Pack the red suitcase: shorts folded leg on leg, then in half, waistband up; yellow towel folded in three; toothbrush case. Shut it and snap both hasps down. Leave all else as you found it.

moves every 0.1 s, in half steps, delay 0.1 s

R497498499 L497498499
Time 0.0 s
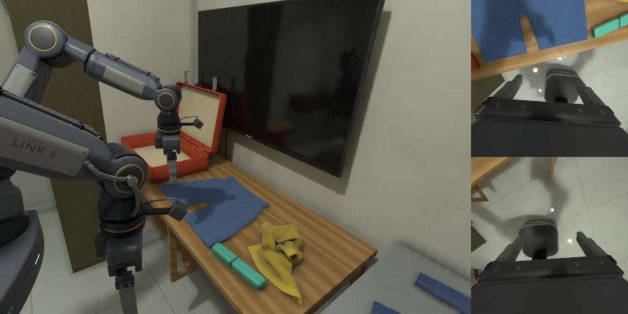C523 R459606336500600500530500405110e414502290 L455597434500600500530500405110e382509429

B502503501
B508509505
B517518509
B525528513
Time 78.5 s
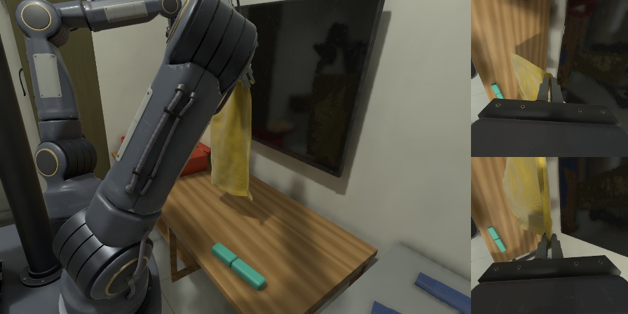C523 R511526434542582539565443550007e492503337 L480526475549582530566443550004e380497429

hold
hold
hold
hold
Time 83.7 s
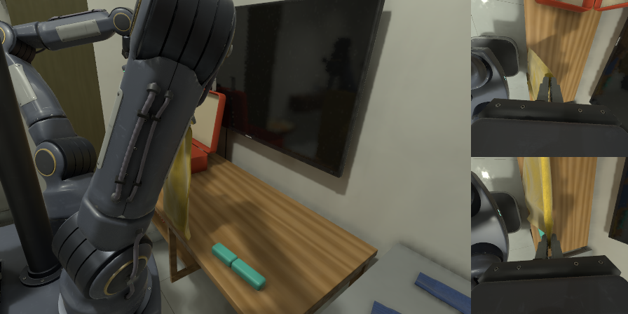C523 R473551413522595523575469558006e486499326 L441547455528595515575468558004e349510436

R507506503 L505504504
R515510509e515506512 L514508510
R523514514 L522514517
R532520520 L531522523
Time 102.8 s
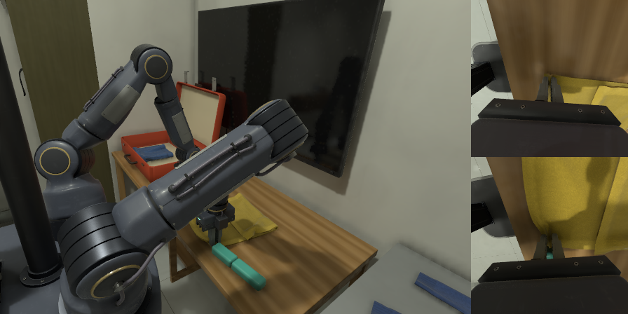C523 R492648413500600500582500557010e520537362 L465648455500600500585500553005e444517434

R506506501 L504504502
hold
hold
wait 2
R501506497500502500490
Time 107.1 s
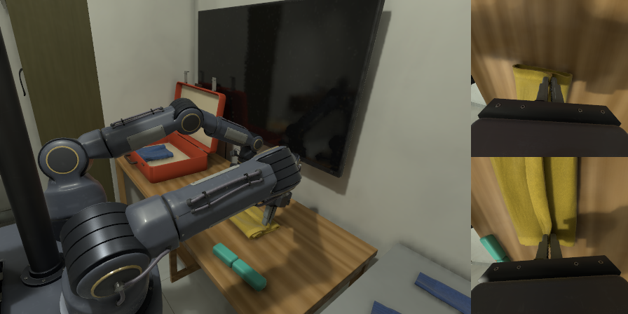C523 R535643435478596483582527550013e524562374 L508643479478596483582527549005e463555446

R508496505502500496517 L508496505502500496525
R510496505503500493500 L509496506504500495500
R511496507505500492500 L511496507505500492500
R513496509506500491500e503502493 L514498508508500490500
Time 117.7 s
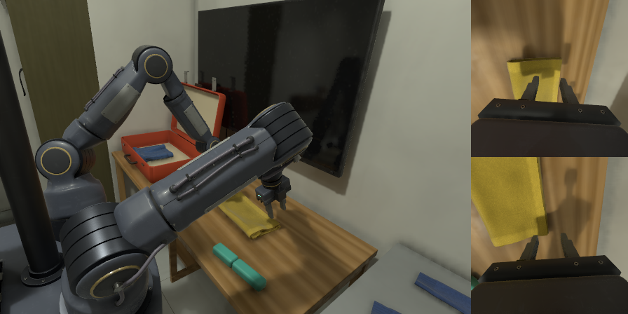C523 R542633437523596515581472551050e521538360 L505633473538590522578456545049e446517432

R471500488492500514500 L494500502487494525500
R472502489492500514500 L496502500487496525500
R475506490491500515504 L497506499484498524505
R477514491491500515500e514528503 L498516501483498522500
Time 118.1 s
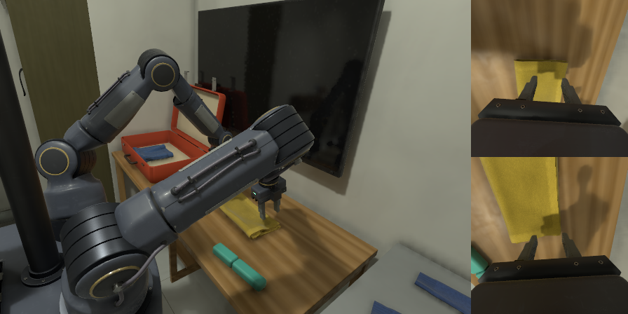C523 R536634435513599509584484553054e522540360 L505633473520597514582476551054e451522429

R480522491491500515500 L499522503482500521500
R486522492491500513500 L500522500485500517500
R487518494495500510500 L500520500488500515500
R492512495497500507500 L499512498492500510500
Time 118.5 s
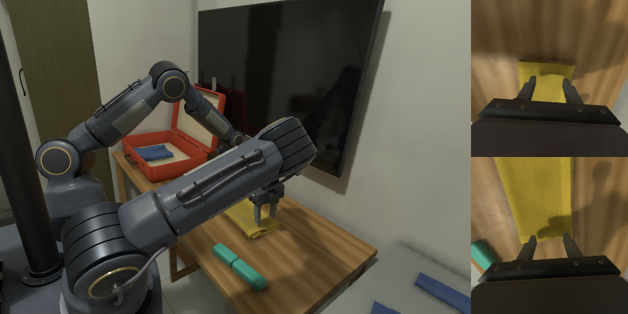C523 R532638433502600503585497553054e525545361 L505638474505600502584495553054e457530434

R497506495498500504500 L497508499494500506500
R496502498
hold
hold
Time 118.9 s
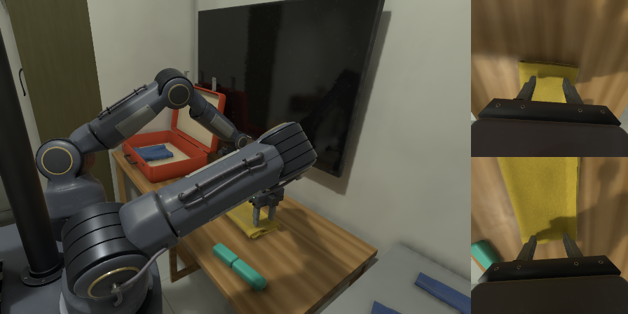C523 R532640433499600501585500553054e525546361 L505640474501600498584500553054e458532435

hold
R500500500 L499500498
R500504500 L498504501
R497512499 L498512501
R497516499 L498516501
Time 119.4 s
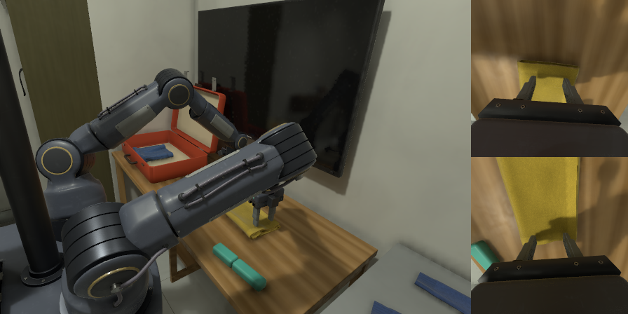C523 R532640433499600502585500553054e525547362 L505641474501600498584500553054e458533435

R497520499 L496520500
R498520501 L496520500
R498520501 L496520500
R497518499 L498518501
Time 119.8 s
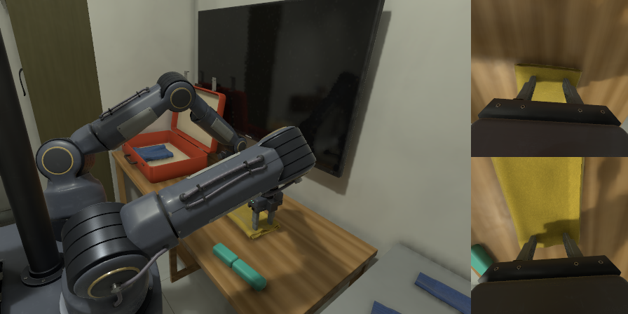C523 R532645433499600501585500553054e526550363 L505645474501600498584500554054e459535436

R497514499 L498512501
R497510499 L498510501
R497510499
hold
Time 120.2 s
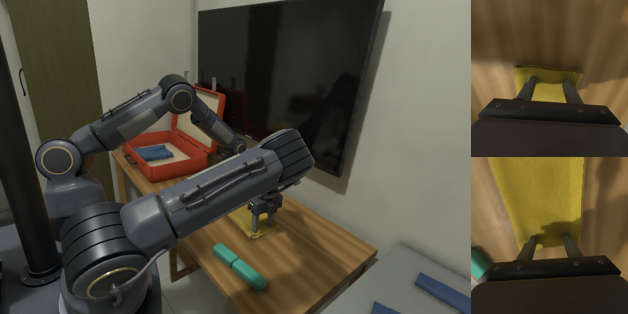C523 R532647433500600502585499553054e526550364 L505647474501600498585500553054e460536437

hold
R497508499500500500496 L498508501500500500496
hold
hold
hold
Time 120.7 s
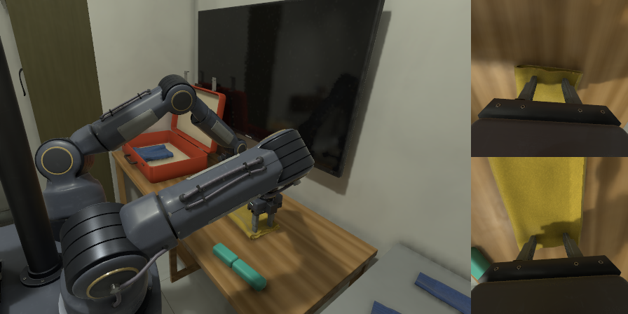C523 R532647433500600502585499553050e526550364 L505647475501600498585500553050e460536437

R497508499500500500495 L496508500500500500495
L496506500
R496506498500500500494 L494506499500500500494
hold
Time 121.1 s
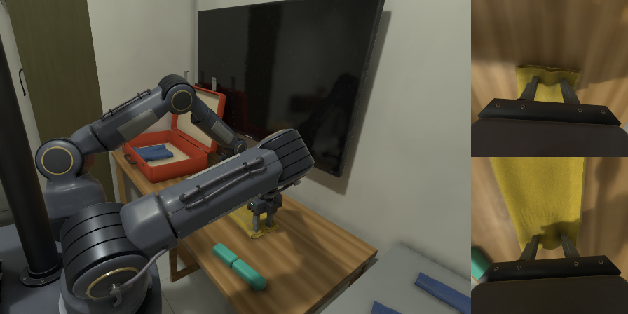C523 R531646433500600502585499553041e525550364 L505646475502600499585499553041e459536437

R499508498498500501495 L494506499500500500495
hold
R498506497500500500495 L497508499500500500495
hold
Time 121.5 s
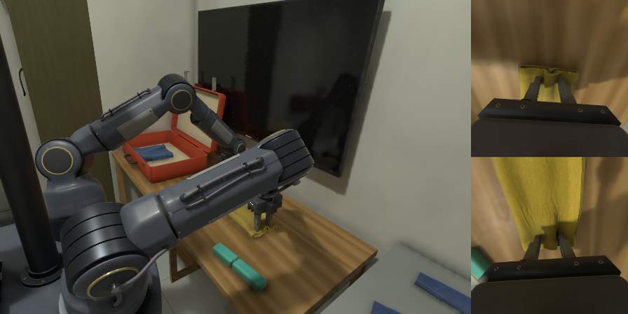C523 R531646433500600501585500553032e525550364 L505647475502600499585499553032e459536437

R498508497500500500494 L496506500499500503494
hold
R499508498500500500494 L494508499500500500494
hold
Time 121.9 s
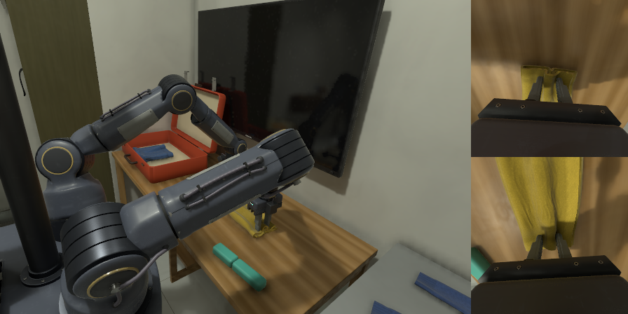C523 R531646433500600502585499553023e526550364 L505646475502600499585499553023e459536437

R498508497498500501494 L496506498500500500494
hold
R498508497500500500491 L497508499498500501491
R498506497500500500491 L497508499498500501491
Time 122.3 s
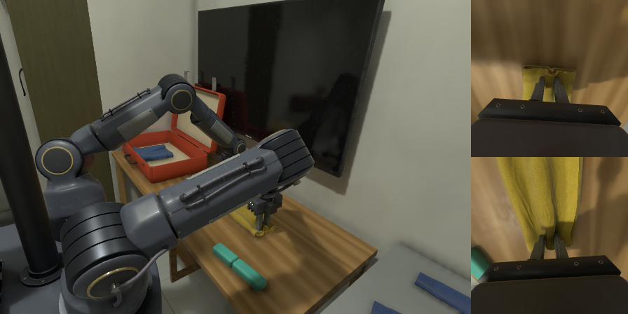C523 R531646433499600502585500553014e526550364 L505646475502600498585499553015e459536437

R498508497500500500493 L494508499501500502493
R498508497498500501493 L494508499501500502493
R498506497498500501493 L496508498500500500493
R498508497500498500494 L496508498500500500493
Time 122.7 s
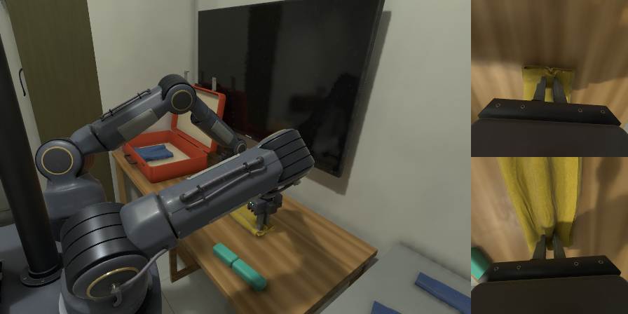C523 R531646433499600502585500553012e526550364 L505646475502600499585499553013e459536437

R498508497500498500494 L494508499500500500494
R498506497500500500494
L496506498
hold
hold
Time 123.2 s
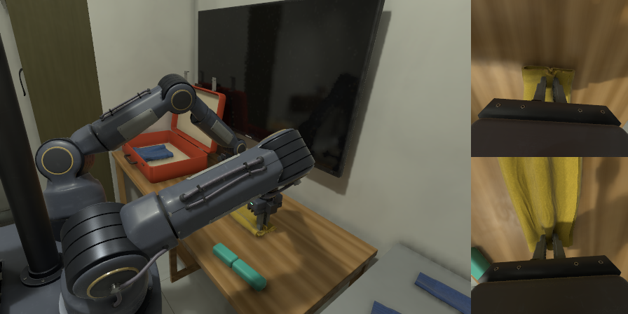C523 R531646433499600502584499553012e526550364 L505646475502600499585499553013e459536437

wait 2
Le498504511
Le492504524
Le485502533
Le483502537
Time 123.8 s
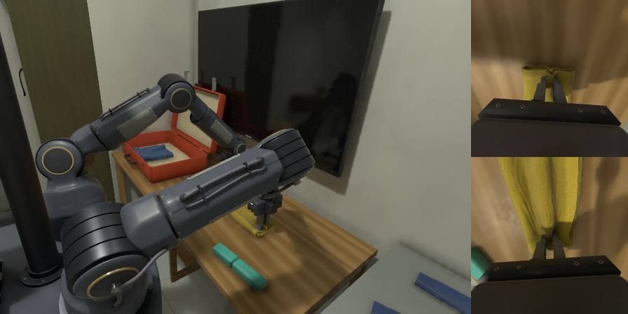C523 R531646433499600502584499553012e526550364 L505646475502600499585499553013e457535441

R498506497 Le485504533
R498500497 L494500499
R498492497 L496492498e491498513
R498480497 L496480498
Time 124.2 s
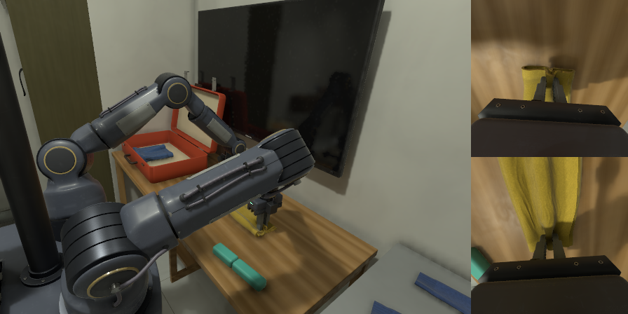C523 R531646433499600502584499553012e526550363 L505646475502600499585499553013e454534445

R498466497 L497466499
R496454498 L499454498
R497450499500502500500 L500450500500502500500
R496452498500508500500 L503450501501508502500
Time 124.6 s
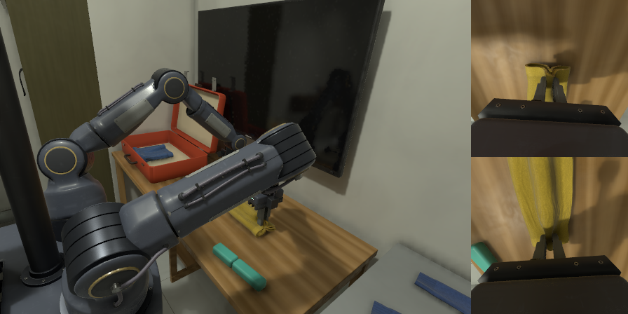C523 R531638433499600502585500553012e524545361 L505638475502600499585499553012e451529444

R495454496500516500500 L507454500503516501500
R489458493500522500500 L512458500503520501500
R484460489500524500500e495476484 L514458500503524501500
R481460486503524501500 L520460502503524501500
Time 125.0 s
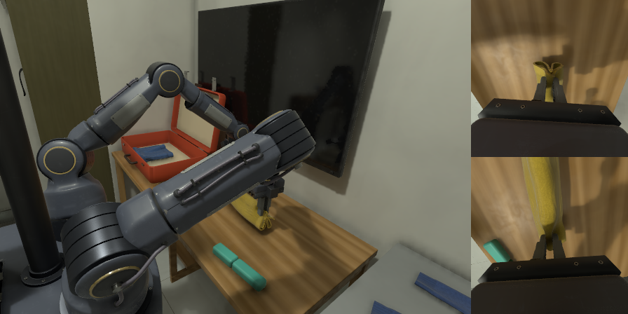C523 R530629432499600502590500543012e522538359 L507629475500600500590500543012e449526442

R480462484503524501500 L523464502503524501500
R478464483501526502500 L524466501503524501500
R475468483501526502500 L523468499503524501500
R475472483503524501500 L525472498503524501500
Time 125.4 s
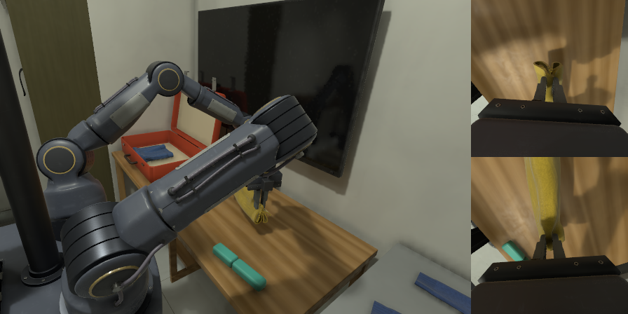C523 R525621429499600503597500526012e520531354 L512621475500600502597500526012e450527442

R479476485502524499500 L522476498503524501500
R483478487500526500500 L521478496502524499500
R484480489501526502500 L518482495503524498500
R485482491503524501500 L516484495504524500500
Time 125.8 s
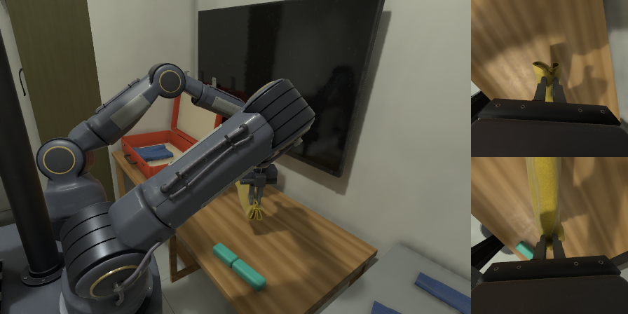C523 R521616426500600505600500508012e517526351 L517616475500600503600499508012e451528442

R486484492502524499500 L516484492504524500500
R484486494500526500500 L519484493505524497500
R485486495500524500500 L516486492505524497500
R483484496502524499500 L518486491503524498500
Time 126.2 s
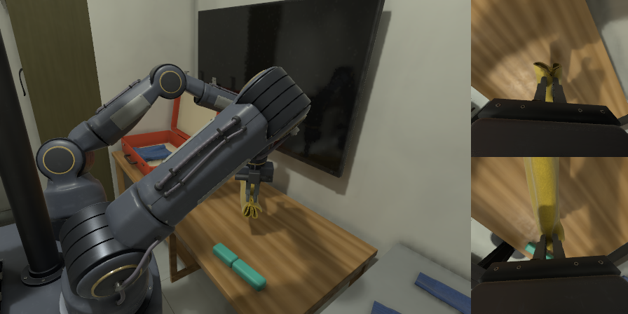C523 R518613425501600506600500490012e514522350 L521613474502600506600499490011e452528440

R482486497502526499500 L518484491503524498500
R482486497502526499500 L518486491505524497500
R483486499502524499500 L520486490505524497500
R483488499500524500500 L519488488503524498500
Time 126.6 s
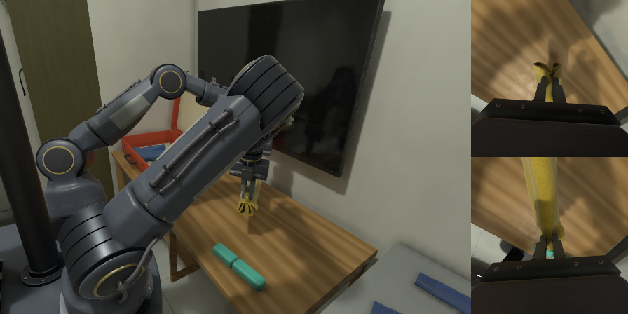C523 R515610424503600507596499473011e510518349 L526610472505599509596497473011e453528439

R482488502500526500500 L519488488503524498500
R481488503502524499500 L518490487504524500500
R481488503502524499500 L518490487506524498500
R481490503502526499500 L519490485505524497500
